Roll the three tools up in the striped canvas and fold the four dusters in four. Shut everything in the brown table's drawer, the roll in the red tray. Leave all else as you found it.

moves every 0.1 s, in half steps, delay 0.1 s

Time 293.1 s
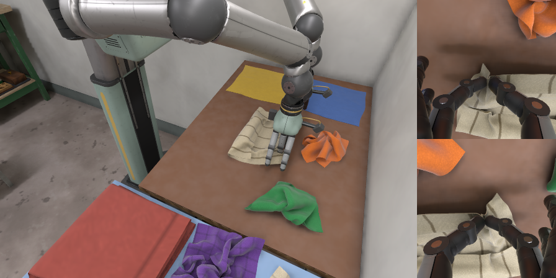C544 R555643384503600498454499411000t500489645i523577645m500505647r477578645e491536362 L572644422504600498454500411000t500511645i523422645m500494647r477422645e554538487

R496466499496500493500 L499464502496500493500
R492462502496500491500 L495462505496500491500
R489464505494500491500 L489466507496500491500
R484466508494500491500 L484468508496500491500
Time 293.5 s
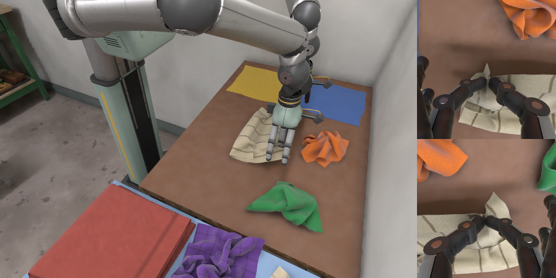C544 R554636384509599495454499411000t500489645i523577645m500505647r477578645e488531360 L572637422510599495454500411000t500511645i523422645m500494647r477422645e555533491

R478470512496500491500 L478470512496500491500
R474474513496500491500 L474472513496500491500
R472476513496500491500 L471476514496500491500
R472476513496500491500 L471476516496500491500
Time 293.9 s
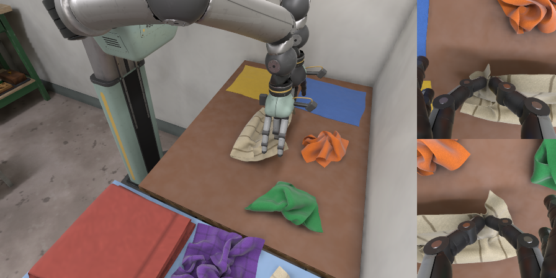C544 R550630386516598491454499411000t500489645i523577645m500505647r477578645e484526356 L568631424517598492454500411000t500511645i523422645m500494647r477422645e555529497

R471478516496500491500 L471478516496500491500
R469478516496500493500 L471480516496500493500
R469480516496500493500 L469480516496500493500
R469482516496500493500 L469482516496500493500
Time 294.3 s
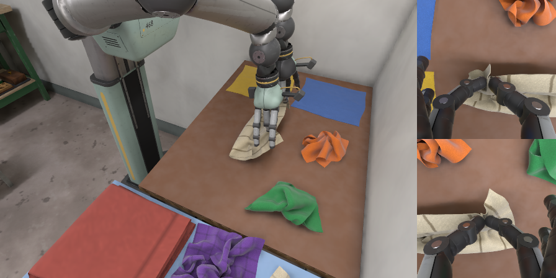C544 R544625390522597488454500411000t500489645i523577645m500505647r477578645e480522354 L562626428523597488454500411000t500511645i523422645m500494647r477422645e555525501

R469484516496500493500 L469484516496500493500
R467486517497500495500 L467486517497500495500
R467488517497500495500 L467488517497500495500
R472490513497500495500 L472490513498500494500
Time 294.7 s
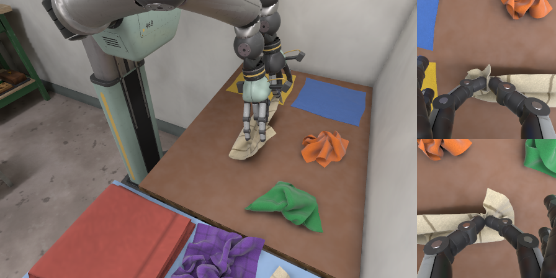C544 R537622393527595485454500411000t500489645i523577645m500505647r477578645e478519353 L555623431528595485454500411000t500511645i523422645m500494647r477422645e555523504

R482494509497500497500 L480494509499500496500
R489498505 L489496505499500498500
Le498494499
hold
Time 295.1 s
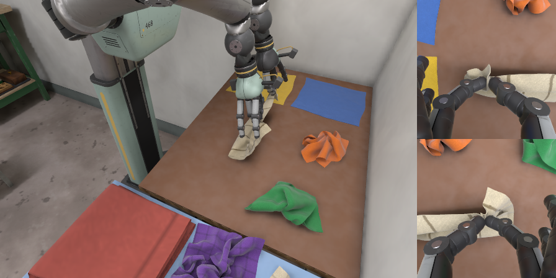C544 R534621395529594484453499411000t500489645i523577645m500505647r477578645e478518353 L552622433530594484454500411000t500511645i523422645m500494647r477422645e554522505

hold
hold
R498498501
hold
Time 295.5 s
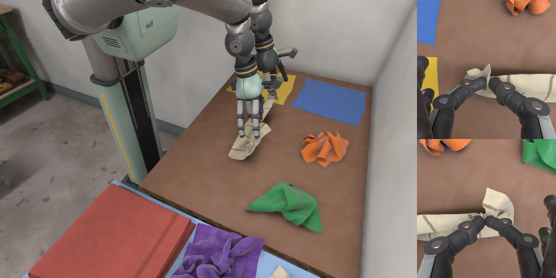C544 R534621395529594484454499411000t500489645i523577645m500505647r477578645e478518353 L552622433530594485454500411000t500511645i523422645m500494647r477422645e554521504

hold
hold
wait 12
R491498504499500498500e501494504 L491500504499500498500
R482500511499500496500 L482500509
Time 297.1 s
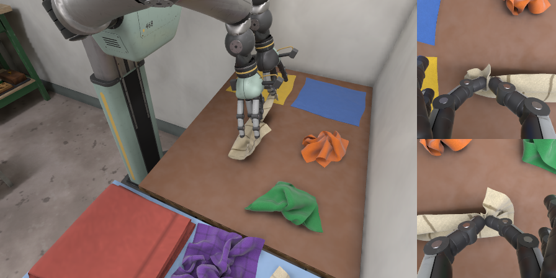C544 R534621395529594484453499412000t500489645i523577645m500505647r477578645e478518353 L552622433530594485454500411000t500511645i523422645m500494647r477422645e554521504

R471500516 L471500516499500496500
R464502520497498497500 L463502518497500497500
R464504520497498495500 L461506518497500497500
R464506522498500494500 L464508520499500496500
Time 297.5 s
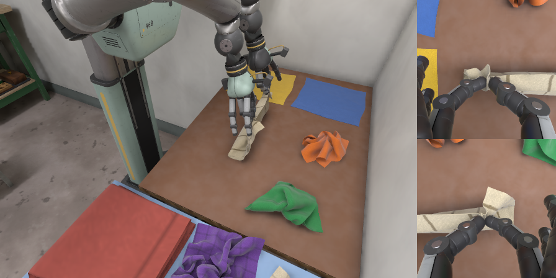C544 R528622398532593483454499411000t500489645i523577645m500505647r477578645e478516354 L546623436532593483454500411000t500511645i523422645m500494647r477422645e554521504

R464510520499500496500 L464510520499500496500
R466512519499500496500 L463512518499500496500
R466514519499500496500 L463514518497500497500e495502474
R466514519497500497500 L465514517497500497500e490490468
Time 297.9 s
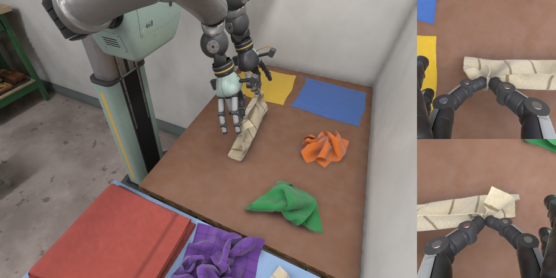C544 R520624402536592482454500411000t500489645i523577645m500505647r477578645e480517357 L538626440535592482454500411000t500511645i523422645m500494647r477422645e554521500

R467520517497500497500 L467518515499500496500e488486460
R469524516499500496500 L471524514499500496500e491502459
R472526513499500496500 L474528513499500496500e497516464
R476530512 L476532512e497524464
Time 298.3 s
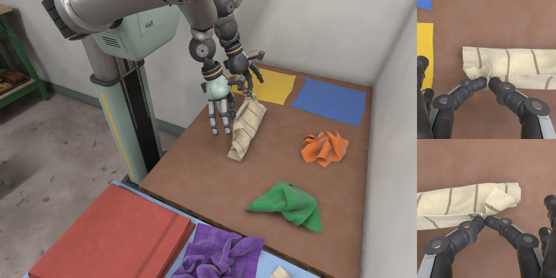C544 R514629405538590481454501411000t500489645i523577645m500505647r477578645e485519361 L532630443538591481454500411000t500511645i523422645m500494647r477422645e551520491

R478534512498500499500 L478532512499500498500
R482532511 L480532511
R484534508 L482536509
R486534508 L486536508
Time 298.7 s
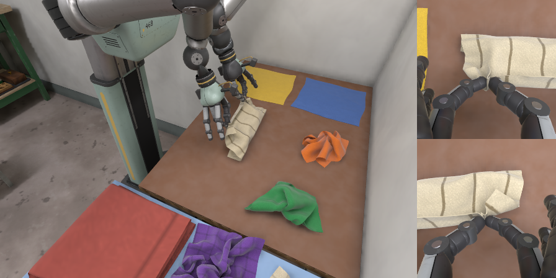C544 R510637408539590480454500411000t500489645i523577645m500505647r477578645e491525367 L527638445539590481454500411000t500511645i523422645m500494647r477422645e551526483

R489530505 L491528504
R493522504 L495520503
L494510502
R496502501 L496502501
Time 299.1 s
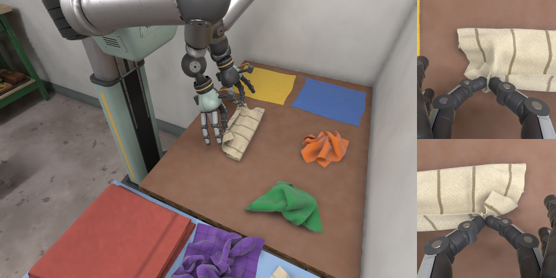C544 R508643409539590480454500411000t500489645i523577645m500505647r477578645e493531369 L526644446539590481454501411000t500511645i523422645m500494647r477422645e551532480

hold
hold
hold
hold
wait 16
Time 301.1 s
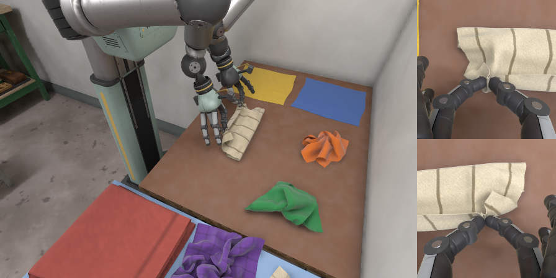C544 R508643408539590480454500411000t500489645i523577645m500505647r477578645e494532369 L526644446539590481454500411000t500511645i523422645m500494647r477422645e551532480

hold
R502498499 L500498500 B499500500
R505498497 L505498497 B497500500
R507498496 L509498494 B494500500
R509498496e493496489 L511498493 B492500500
R513498493e490494484 L513498495 B490500500
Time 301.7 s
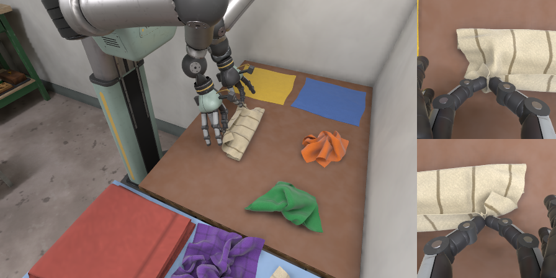C544 R509643408539590480454500411000t500489645i523577645m500505647r477578645e492531369 L526644446538590481454500411000t500511645i523422645m500494647r477422645e550532482

R518498489e489498480 L516498492498500499500 B488500500
R522500488e488500478 L520498489 B487500500
R522500488 L522498488 B486500500
R524500488 L526500487 B485500500
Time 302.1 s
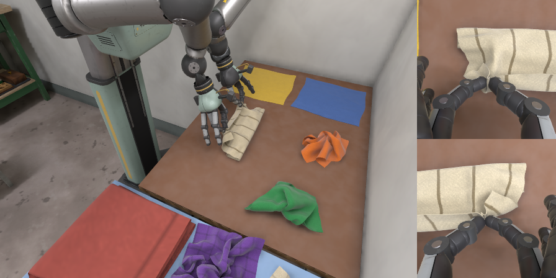C544 R508643408539590480454500411000t500489645i523577645m500505647r477578645e486530368 L526644446539590480454500411000t500511645i523422645m500494647r477422645e547532488

R524498488 L526498487 B485500500
R523498486 L524498488 B485500500
R523498486 L523498486 B485500501
R524498488 L523498486 B485500501
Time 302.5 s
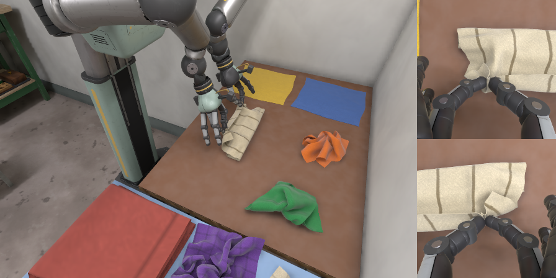C544 R508643409539590480454500411000t500489645i523577645m500505647r477578645e477531367 L526644446539590480454500411000t500511645i523422645m500494647r477422645e543532496

R522498488 L522498488 B486500500
R520498489 L520498491 B488500500
R518500489 L518498491e502498508 B489500500
R514500492 L514500492e501496504 B491500500
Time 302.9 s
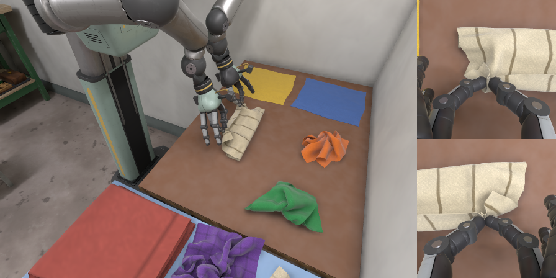C544 R508643409539590480454500411000t500489645i523577645m500505647r477578645e471531368 L526644446539590480454500411000t500511645i523422645m500494647r477422645e538532502

R511498495 L511500493 B492500500
R507498496 L507498496 B494500500
R503498497
hold
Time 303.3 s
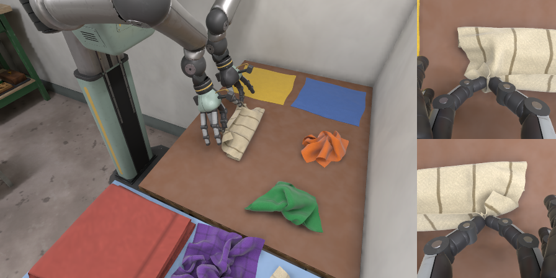C544 R508643409539590480454500411000t500489645i523577645m500505647r477578645e467531369 L526644446539590480454500411000t500511645i523422645m500494647r477422645e535531504

hold
hold
hold
hold
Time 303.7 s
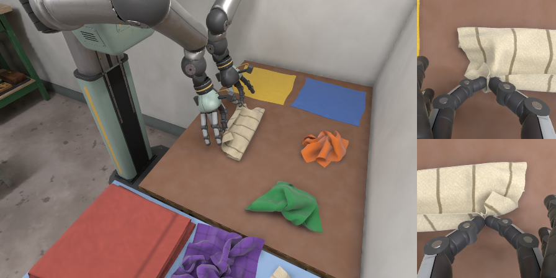C544 R508643409539590480454500411000t500489645i523577645m500505647r477578645e467531368 L526644446539590480454500411000t500511645i523422645m500494647r477422645e535531504

hold
hold
hold
hold
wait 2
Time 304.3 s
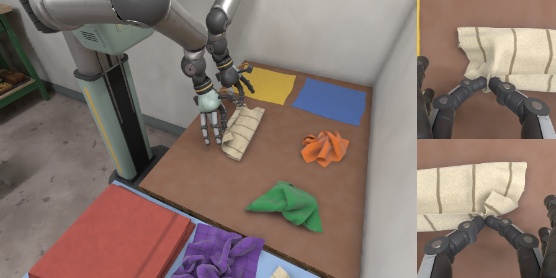C544 R508643409539590480454500411000t500489645i523577645m500505647r477578645e467531368 L526644446539590480454500411000t500511645i523422645m500494647r477422645e535531504

hold
R494500502 L494500502
R491500504 L490500503
R486502508499500498500 L485502506499500498500
R482504511 L481504507
R482506509499500498500 L481506507499502498500
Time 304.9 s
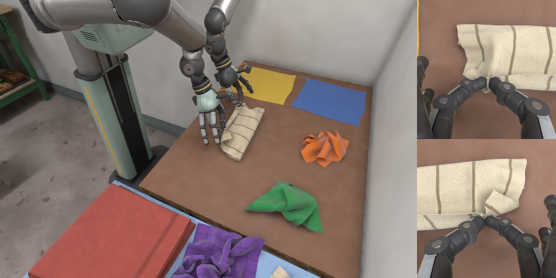C544 R506643409539590480454500411000t500489645i523577645m500505647r477578645e467531369 L524644447539590480454500411000t500511645i523422645m500494647r477422645e535532503

R482508509 L482506509499502498500
R482510509 L484510508499500498500
R484510508 L486512508
R487510507 L487510507
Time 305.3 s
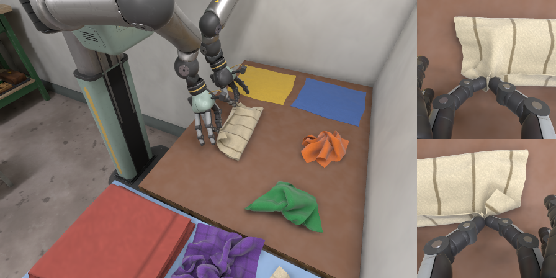C544 R503645411540589480454500411000t500489645i523577645m500505647r477578645e469533370 L521646448540589479454500411000t500511645i523422645m500494647r477422645e534534500

R491506504 L491506504
hold
hold
hold
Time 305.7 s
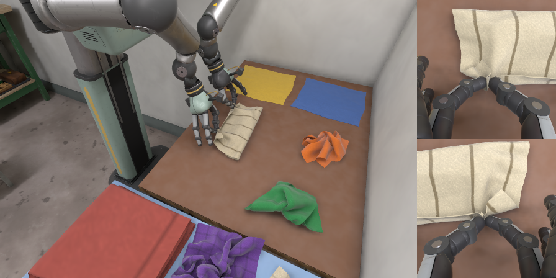C544 R501647412540589480454500411000t500489645i523577645m500505647r477578645e469534371 L519648449540589479454500411000t500511645i523422645m500494647r477422645e534535499

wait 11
R499500502
hold
hold
R498498501
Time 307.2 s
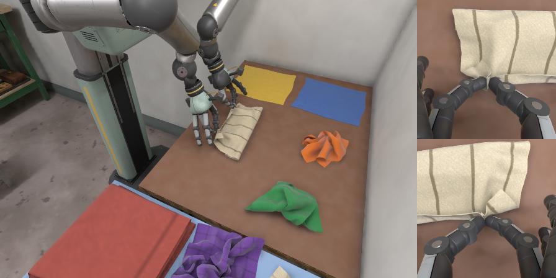C544 R501647412540589480454500411000t500489645i523577645m500505647r477578645e470534372 L519648449540589479454500411000t500511645i523422645m500494647r477422645e534535499

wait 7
R500502500 L498502501
R501506498 L500506500
R501508498 L502508499
R501508498 L504506499
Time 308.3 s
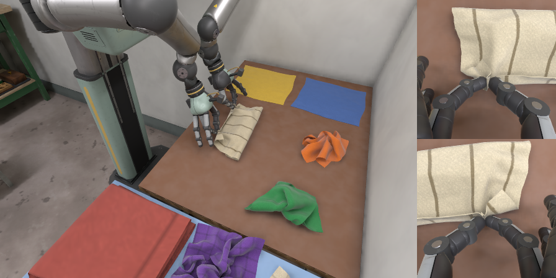C544 R502648412540589480454500411000t500489645i523577645m500505647r477578645e470535371 L519649449540589479454500411000t500511645i523422645m500494647r477422645e534536499

L502504499
hold
hold
hold
Rt500516492 Lm500523487
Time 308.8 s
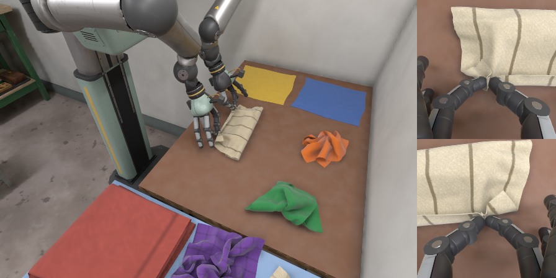C544 R502649412540589480454500411000t500489645i523577645m500505647r477578645e469536371 L520650449540589479454500411000t500511645i523422645m500494647r477422645e535537499

Rt500511495i500506497m500483490r500506497 Lt500489495i500495497m500516491r500494498
Rt500499498i500514492m500500496r500514492 Lt500501498i500486492m500500497r500484491
Rt500490500i500522486m500513499r500519489 Lt500510500i500481489m500487500r500482489
Rt500487500i500519487m500516500r500517489 Lt500512500i500483489m500485500r500481487
Rt500488501m500516502r500513490 Lt500512501i500487490m500485501r500488491
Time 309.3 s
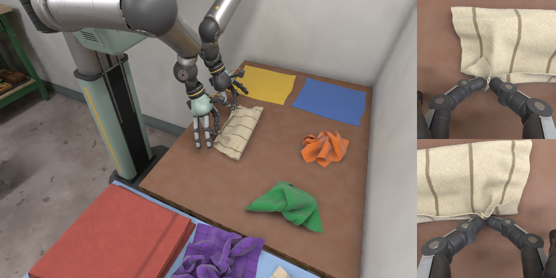C544 R502649412540589480454500411007t500486644i523593637m500510645r477593637e469536371 L520650449540589479454500411008t500515644i523407637m500489645r477408637e535537499

Rt500494500i500506495m500508501 Lt500506501i500494495m500493501r500493494
Rm500502500r500504496 Li500496497r500498498
Rr500503498 Li500496496r500496497
Ri500501499 Li500497497m500501500r500496496
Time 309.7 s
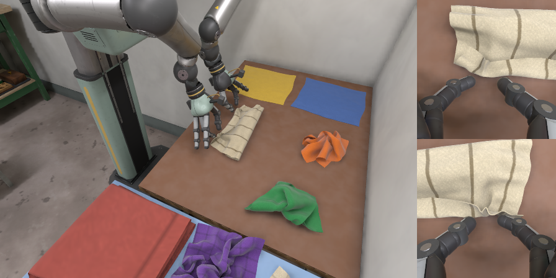C544 R502649412540589480454500411026t500477645i523602630m500521647r477598633e469536371 L520650449540589479454500411027t500523645i523400632m500478647r477401632e535537499

Rr500504496 Lr500497497
Rr500503497 Lr500499499
hold
hold
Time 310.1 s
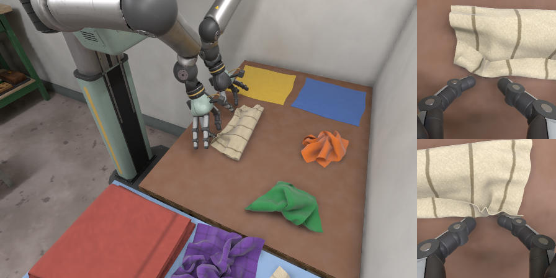C544 R502649412540589480454500411026t500478645i523602629m500521646r477602630e469536371 L520650449540589479454500411027t500523645i523398629m500479647r477397629e535537499

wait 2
R492498502501500502500 L493496504501500502500
R487496505502500506500 L489496507503500505500
R485494506504502509500 L488494509506500509500
R483492505507502511500 L487492512507500513500
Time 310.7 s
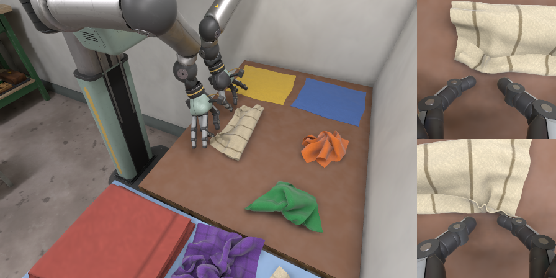C544 R500649412537591480454500411026t500478645i523602629m500521646r477602629e469536371 L518650450538590481454500411027t500523645i523398629m500479647r477397629e535537500

R484490502507502513500 L487490512506498515500
R486488502507504513500 L490490511505496513500
R490488501507504513500 L494488510505494513500
R490486501507504513500 L494486508505494513500
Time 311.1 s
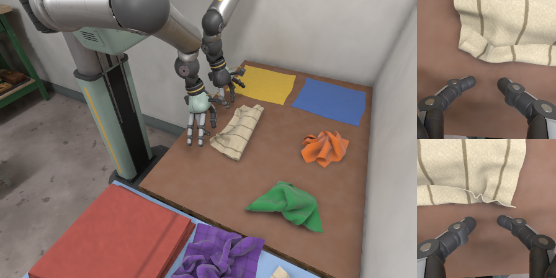C544 R497647413528595485452500412026t500478645i523602629m500521646r477602629e467534367 L516648452529595485455500410027t500523645i523398629m500479647r477397629e536534504

R490486501509506512500 L494486508505496513500
R492484500509506512500 L496484507505496513500
R493482498507506511500 L498482507505494513500
R494482500507504511500 L498482507505494513500
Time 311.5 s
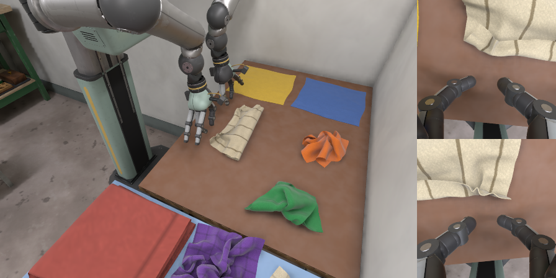C544 R495644413519598490448501414026t500478645i523602629m500521646r477602629e463532364 L515645454520598490459499409027t500523645i523398629m500479647r477397629e536532509

R496484499507504511500 L498484507505496511500
R498488499504502507500 L499486504504498507500
hold
R498496501
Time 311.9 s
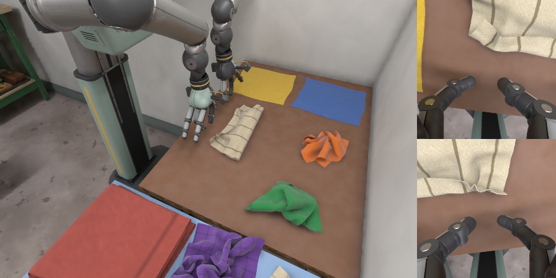C544 R495641412513599493447501415026t500478645i523602629m500521646r477602629e461530361 L515642455513599494462499408027t500523645i523398629m500479647r477397629e536530513

hold
hold
R502498499502508501500 L502496506501496502500
R508496498503516503500 L505492513501494504500
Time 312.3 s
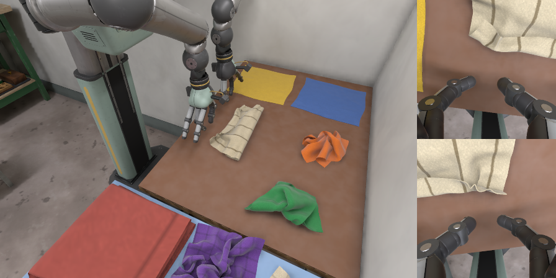C544 R495641412512599493446501416026t500478645i523602629m500521646r477602629e461529361 L515642455513599494462499408027t500523645i523398629m500479647r477397629e536529513

R514492498503524503500e503496503 L511488520502490506500e501488527
R516490500505528503500e503496505 L515486525502488506500
R520490497505530505500 L516486529502486506500
R522492496505532505500 L515486527504486507500
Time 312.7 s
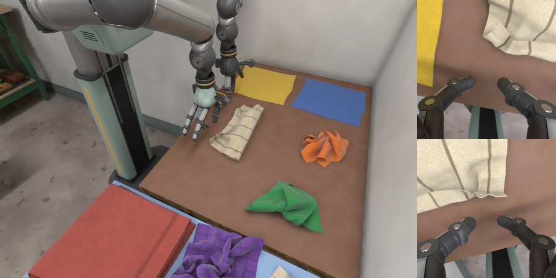C544 R498639412508600495431502427026t500478645i523602629m500521646r477602629e461529362 L518639460509599496469499405027t500523645i523398629m500479647r477397629e536527518

R524492498505532505500 L515486527504486507500
R524492498505532505500 L515488525502486508500
R523494500505532505500 L515490525502486508500
R523496500505532505500 L515490525503486505500
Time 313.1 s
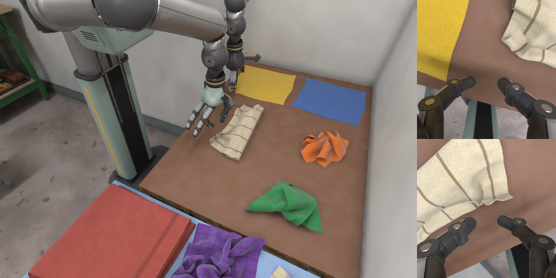C544 R504638411503600498415501447026t500478645i523602629m500521646r477602629e462530362 L522637465503600498480499402027t500523645i523398629m500479647r477397629e536527527

R525496500503532503500 L515490525503484505500
R527498499502532501500 L515492525501484504500
R527500501502532501500 L515494525500486500500
R528498503500532500500 L513494526500484500500
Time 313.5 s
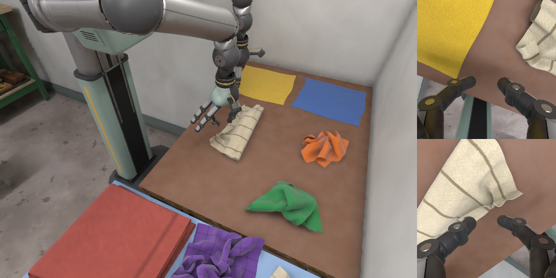C544 R510638411500600500405500469026t500478645i523602629m500521646r477602629e464532364 L525635471500600500492500400027t500523645i523398629m500479647r477397629e535526534

R528498505500532500500 L512494524500484500500
R528498505500532500500 L514494523500484500500
R530498505499532498500 L514494521500484500500
R533498506499532498500 L514494521500484500500
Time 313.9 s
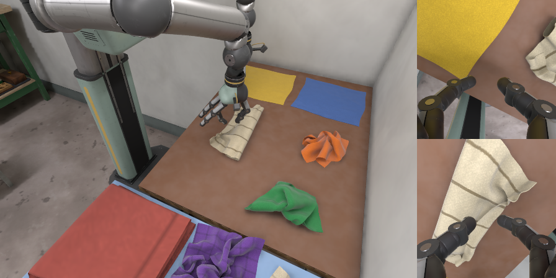C544 R517637412499600500400499493026t500478645i523602629m500521646r477602629e467535367 L529634476500600500504500400027t500523645i523398629m500479647r477397629e534527540

R533498506499532498500 L514496521502484499500
R534500506499532498500 L516496521502484499500e496496516
R536500505500532500500 L516496521500484500500
R538500505500532500500 L513496519500484500500
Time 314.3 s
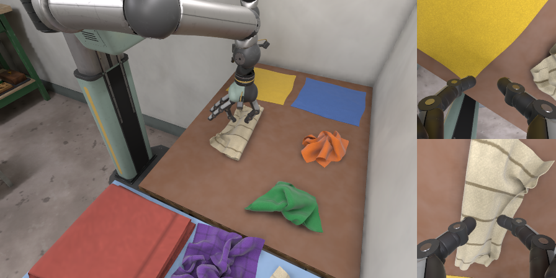C544 R525638414500600500402500518026t500478645i523602629m500521646r477602629e470537371 L533634481500600500516500401027t500523645i523398629m500479647r477397629e533527545

R544504501499534498500 L514496521500484500500
R543508499499532498500 L515496519499486498500
R537512501500526500500 L512496513499488498500
R527510499499518498500 L506498509500492500500
